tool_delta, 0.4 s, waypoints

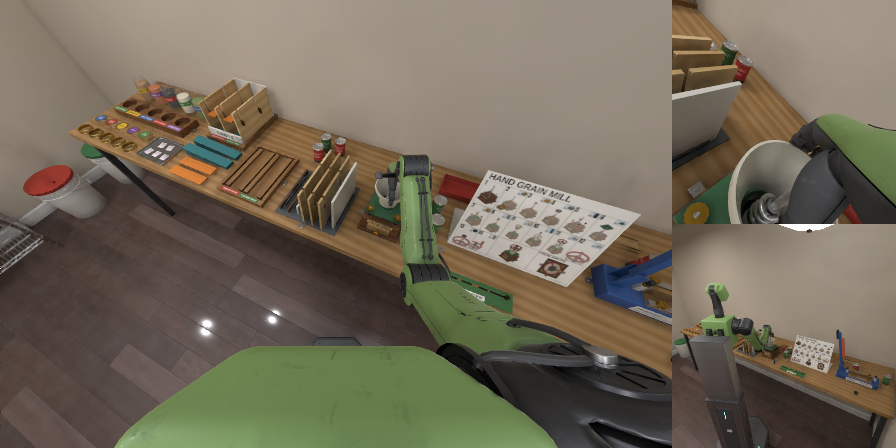R 191 601 525, 0 100 0, 11 0 99, 96, tips 16 -19 119, 21 110 121, 4 109 123, -12 108 121. Base. Head 0 58. Camera 803, 0 85 53, 100 0 0

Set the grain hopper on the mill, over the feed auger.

R500500499500500501500t498508502i499490504m500495501r502496501 B500500500
